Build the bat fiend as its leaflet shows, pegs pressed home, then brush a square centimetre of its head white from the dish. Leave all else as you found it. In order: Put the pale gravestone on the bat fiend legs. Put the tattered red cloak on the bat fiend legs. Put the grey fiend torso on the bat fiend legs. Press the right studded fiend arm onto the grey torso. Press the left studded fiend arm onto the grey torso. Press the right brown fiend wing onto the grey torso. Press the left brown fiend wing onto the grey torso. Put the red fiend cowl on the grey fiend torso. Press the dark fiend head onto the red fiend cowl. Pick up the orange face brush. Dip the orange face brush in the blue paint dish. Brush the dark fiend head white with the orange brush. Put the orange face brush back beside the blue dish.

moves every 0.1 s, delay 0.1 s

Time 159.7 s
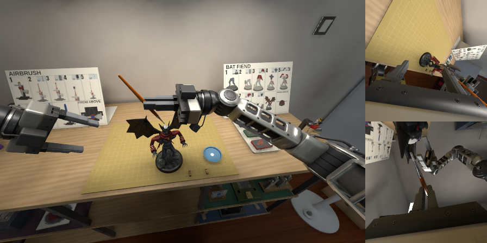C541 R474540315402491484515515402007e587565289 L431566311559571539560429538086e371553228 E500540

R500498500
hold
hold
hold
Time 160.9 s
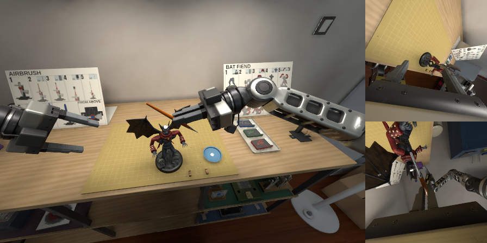C541 R494553311406532487515506401007e605548282 L431566311559571539560429538086e371553228 E500540

R532555492500502477500
R529557493500502477500
R524559494501501476500
R520559495502501476500
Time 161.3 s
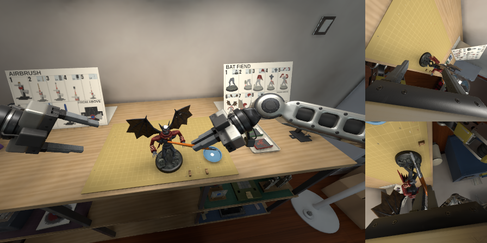C541 R508578308422561489514501401007e612543276 L431566311559571539560429538086e371553228 E500540

R513555496502501478500
R508550497502502481500e488500514
R504537499502501486500
R502522500501500492500
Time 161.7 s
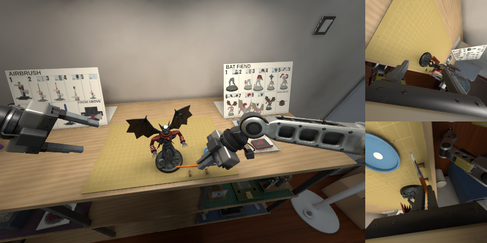C541 R513600306444582492512499401007e609544279 L431566311559571539560429538086e371553228 E500540

R501511500501500496500
hold
R500501500
hold
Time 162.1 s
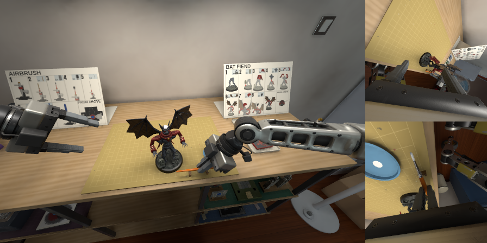C541 R513605306448585494512500401007e607544282 L431566311559571539560429538086e371553228 E500540

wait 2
R500503500
R500507500
R500508500
R500507500500501499500
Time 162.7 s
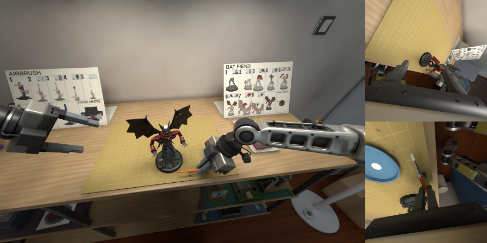C541 R513607306448585494512500401007e607545282 L431566311559571539560429538086e371553228 E500540

R500507500
R499506500
hold
R500501500
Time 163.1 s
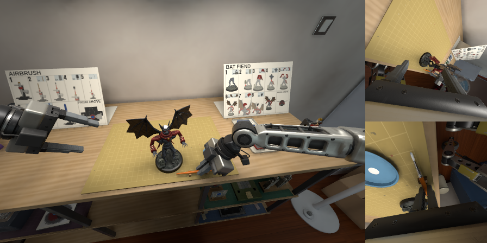C541 R513609306449586494512500401007e606546282 L431566311559571539560429538086e371553228 E500540

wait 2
R501500500500500500516
hold
R500500500
hold
